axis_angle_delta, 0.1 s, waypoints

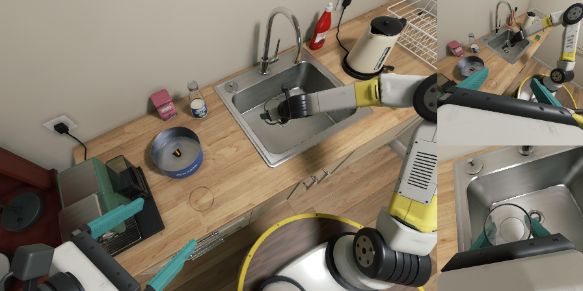R 687 -240 931, 55 -7 -83, -7 -100 3, 77. L 352 271 1369, 33 -68 -66, -89 -45 1, 110. Camera 243 182 1759, 44 -15 -88, -47 -88 -8

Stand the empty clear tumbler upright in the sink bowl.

right position: 0.9 -0.5 -7.0; rotation: 0.38 0.29 -0.88 4.2; gripper: 6.2
left position: 0.0 0.0 0.0
